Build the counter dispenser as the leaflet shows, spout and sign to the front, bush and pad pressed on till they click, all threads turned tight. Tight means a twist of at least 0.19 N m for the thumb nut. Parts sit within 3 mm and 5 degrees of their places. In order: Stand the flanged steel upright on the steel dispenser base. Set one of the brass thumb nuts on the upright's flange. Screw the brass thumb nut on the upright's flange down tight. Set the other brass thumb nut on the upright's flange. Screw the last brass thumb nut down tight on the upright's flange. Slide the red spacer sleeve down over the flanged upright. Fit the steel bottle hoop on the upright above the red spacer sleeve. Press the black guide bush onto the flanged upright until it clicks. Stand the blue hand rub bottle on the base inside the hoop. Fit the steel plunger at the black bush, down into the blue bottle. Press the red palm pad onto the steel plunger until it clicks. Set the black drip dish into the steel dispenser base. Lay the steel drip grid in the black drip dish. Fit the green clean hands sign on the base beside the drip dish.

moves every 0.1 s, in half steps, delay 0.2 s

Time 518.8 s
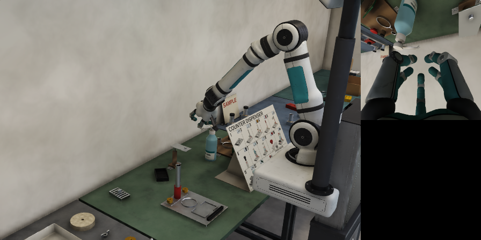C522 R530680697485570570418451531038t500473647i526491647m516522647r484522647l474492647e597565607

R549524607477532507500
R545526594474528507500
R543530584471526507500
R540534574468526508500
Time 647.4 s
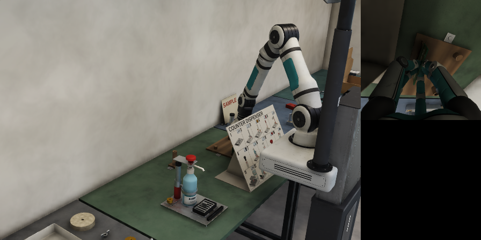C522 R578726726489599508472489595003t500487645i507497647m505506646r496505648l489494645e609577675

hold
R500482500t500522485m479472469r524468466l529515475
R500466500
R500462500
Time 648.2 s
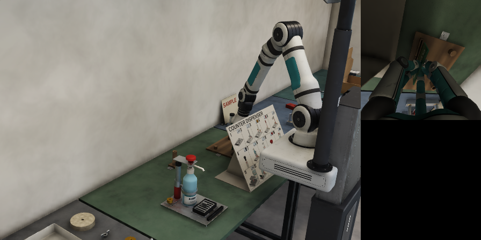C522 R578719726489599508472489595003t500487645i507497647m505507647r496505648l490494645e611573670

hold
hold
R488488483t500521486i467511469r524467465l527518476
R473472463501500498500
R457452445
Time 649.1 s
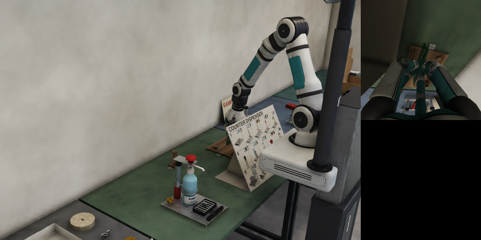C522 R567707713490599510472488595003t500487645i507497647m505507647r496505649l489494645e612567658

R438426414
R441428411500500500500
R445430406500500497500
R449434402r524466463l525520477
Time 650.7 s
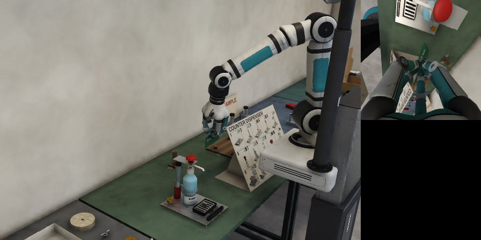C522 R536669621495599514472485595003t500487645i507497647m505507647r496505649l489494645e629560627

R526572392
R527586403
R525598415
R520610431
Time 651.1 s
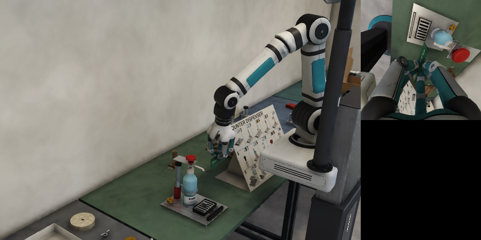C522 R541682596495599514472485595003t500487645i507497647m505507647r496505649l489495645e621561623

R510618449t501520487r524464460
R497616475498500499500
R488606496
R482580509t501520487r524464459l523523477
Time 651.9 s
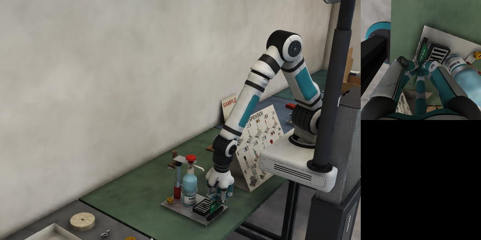C522 R540720584496599514472486595003t500487645i507497647m505507647r496505649l489495645e593573604

hold
hold
hold
Rt501519488r525463458l522524478
R503500503
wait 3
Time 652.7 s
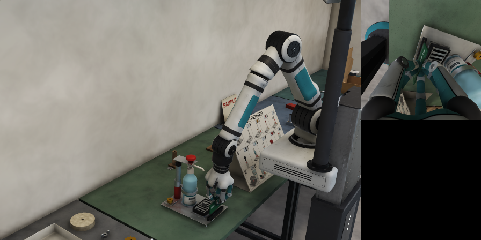C522 R540720585496599514471486595003t500487645i507497647m505507647r496505649l489495645e592573604

R500504503
R500508503498500499500
R500512503t501519488r525463457
R499512502
R499510502500498500500
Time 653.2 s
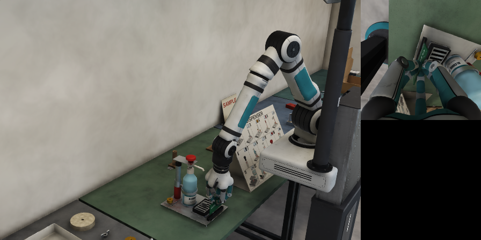C522 R540721585496599513471486595003t500487645i507497647m505507647r496505649l489495645e591574604

R502506501t501518488r525463456l522525478
R500504503
hold
R497502503
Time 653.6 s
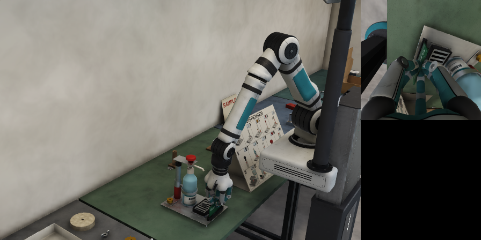C522 R540723585496599513471486595003t500487645i507497647m505507647r496505649l489495645e590575604

R499502504t501518489r525462456l521525478
R500502503
R503504500500502500500
R503504497
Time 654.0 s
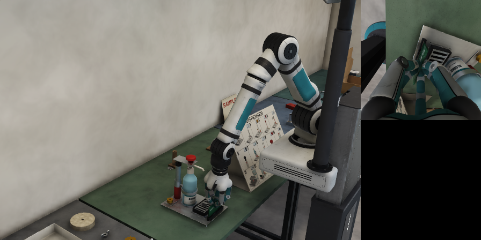C522 R539723585496599513471486595003t500487645i507497647m505507647r496505649l489495645e589575604

R503504497500502500500
R503504497
Rt501518489r525462455
R500502500
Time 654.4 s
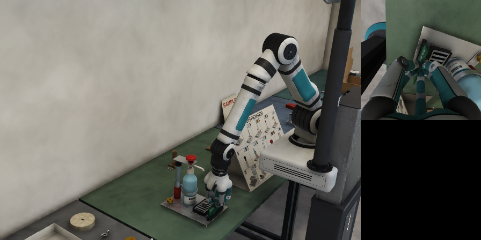C522 R539724585497599513472486595003t500487645i507497647m505507647r496505649l489495645e589576603

R500504503t501518489r525462454l521525479
R502508504497498500500t501518489
R503510505495498503500t501518489
R503510505493498505500t501518489
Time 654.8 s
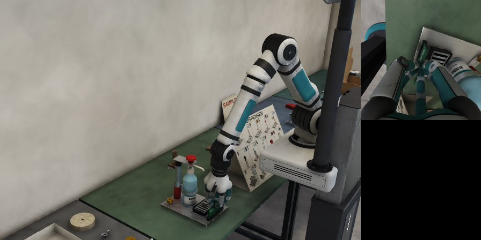C522 R539724584497599513472486595003t500487645i507497647m505507647r496505648l489495645e588576603

R503510505t501518489
R502508504497500503500t501518489
Rt501518489r525461454
Rt501518489l521526479
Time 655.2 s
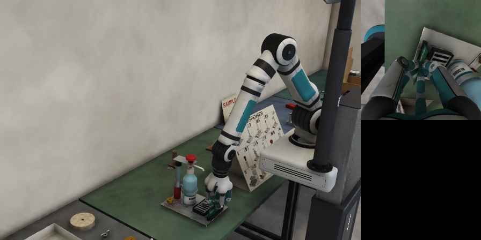C522 R540726585494599510471489595003t500487645i507497647m505507647r496505648l489495646e588576603

Rt501518489r525461453
Rt501518489
Rt501510494i480507485m487482485r516475478l515511489
R500502503t500501499i498501499m499498499r502497498l501501499
Rt500499500i501500500m500500499r499501499l499500500
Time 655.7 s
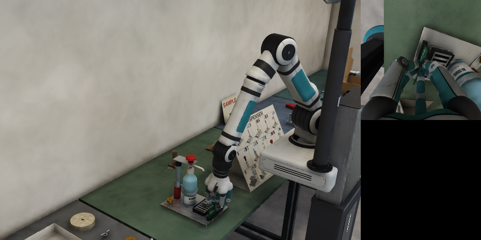C522 R540727585493599509471489595003t500487645i507497647m505507647r496505649l489495646e588576603

R500502503m499500499
Rt500500499m499499499r499500498l499501500
Rt500499500i500499499m499499499r499500499l499501500
Rt500496500i503498499m501501499r497502499l495500500
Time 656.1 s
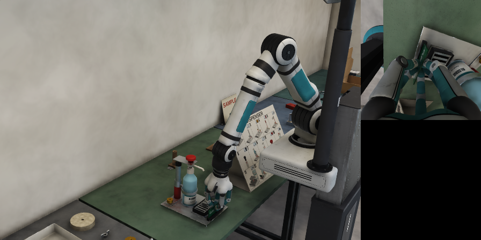C522 R539727585493599509471489595009t500485646i510497648m507510648r495508649l487494646e588576604

Rt500490501i509497499m505507499r493508498l490499500
Rt500489500i512496499m505507499r491512497l489499500
Rt500493500
Rt500499501i505498501r497505501l498500501
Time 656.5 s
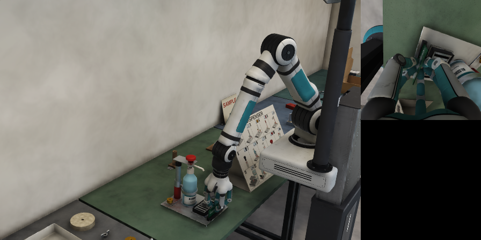C522 R539727585493599509471489595020t500478646i514495646m510513647r491512646l481493646e588576604

Rt500503501i501500501r500501502l502501501
Rt500504500r501499501
hold
Rt500502500
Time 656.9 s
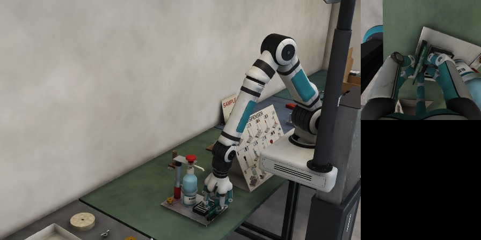C522 R539727585493599509471489595030t500475647i521493647m513517647r486519647l477493647e588576603

hold
hold
hold
hold
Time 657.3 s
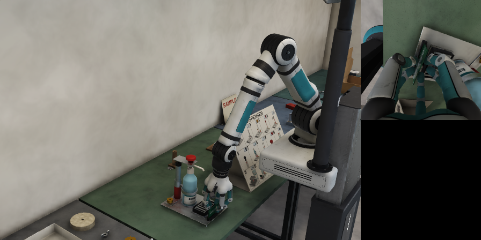C522 R539727585493599509471489595028t500478647i521493647m513517647r487518646l479493647e588576603

hold
R502472501497504500500
R502440501495512503500
R503406503486536511500
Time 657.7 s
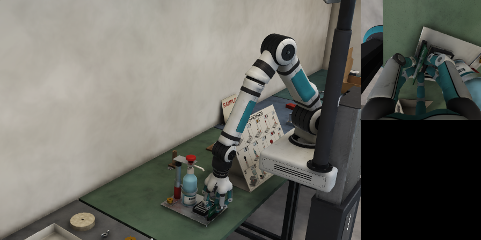C522 R539727585494599509471489595028t500478647i521493647m513517647r487518646l479493647e588576603

R506386502475560515500
R507372503469568516500
R506370502471562513500
R503378500479540506500
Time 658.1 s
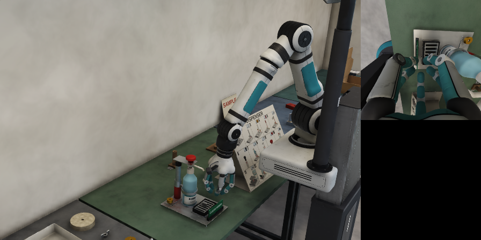C522 R540705585486599498503502600028t500478647i521493647m513517647r487518646l479493647e603566613

R501390498490520502500
R500416500
R500444500
R500474500
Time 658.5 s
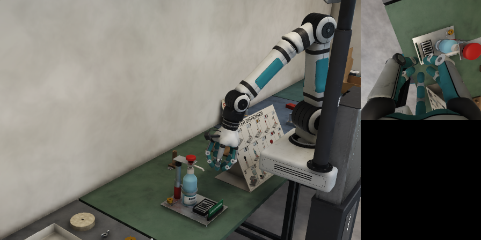C522 R540680585479597491528515595028t500478647i521493647m513517647r487518646l479493647e627560625

hold
hold
hold
hold
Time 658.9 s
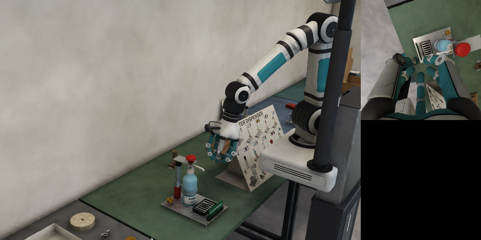C522 R540674585480598491528515595028t500478647i521493647m513517647r487518646l479493647e631560627

hold
hold
hold
R502500501
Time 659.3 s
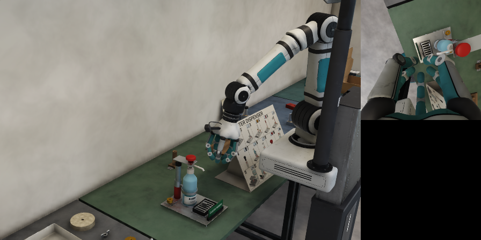C522 R540674585480598491528515595028t500478647i521493647m513517647r487518646l479493647e631560627

hold
hold
hold
hold
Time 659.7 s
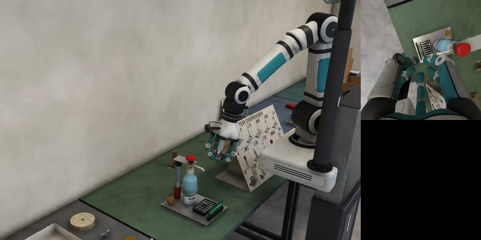C522 R540674585480598491528515595028t500478647i521493647m513517647r487518646l479493647e631560627

done
